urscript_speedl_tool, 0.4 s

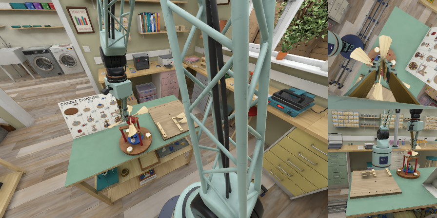R -240 471 472, -7 99 -8, -73 0 68, 5. Base. Camera 758, 0 65 76, 100 0 0

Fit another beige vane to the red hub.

speedl(in_tool([0.010, 0.001, 0.029, -0.01, -0.31, 0.00]), a=5)
rq_move(255)
set_base([0.000, 0.000, 0.000])
